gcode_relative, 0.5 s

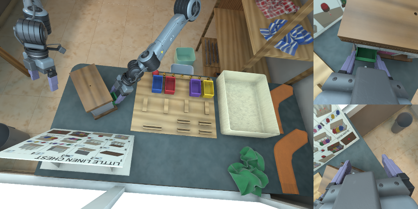R 385 -375 220, 36 -31 -88, -65 -76 0, 94. L 422 -113 59, 20 -61 -77, -95 -31 0, 57. Base. Camera 792 -10 796, -36 14 -92, 20 98 7

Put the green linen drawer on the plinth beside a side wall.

T2 G91 G1 X1.2 Y-1.4 Z0.0 A0.0 B0.0 C0.0 S72.0
